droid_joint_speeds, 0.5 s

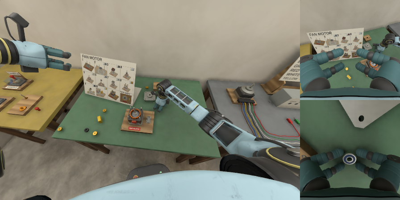R joints 38 20 -43 74 -142 93 -102, 518 -163 813, 0 0 -100, 69 -72 0, 23, tips 19 -20 109, 19 19 109, -19 20 109, -19 -20 109. L joints 44 48 -5 120 -106 88 -85, 523 225 1237, 67 -47 -57, -58 -82 0, 24, tips 19 20 109, 19 -20 109, -19 -20 109, -19 20 109. Torso joints 750. Base. Camera 127 -12 1442, 60 -11 -79, -17 -99 0

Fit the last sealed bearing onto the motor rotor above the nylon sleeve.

[0.00, 0.00, 0.00, 0.00, 0.00, 0.00, 0.00, 0.88, 0.000, 0.010, 0.000, 0.000, -0.011, 0.000, 0.000, -0.010, 0.001, 0.000, 0.011, 0.001, 0.00, 0.00, 0.00, 0.00, 0.00, 0.00, 0.00, 0.79, 0.000, 0.000, 0.000, 0.000, 0.000, 0.000, 0.000, 0.000, 0.000, 0.000, 0.000, 0.000, 0.000, 0.000, 0.000, 0.000]
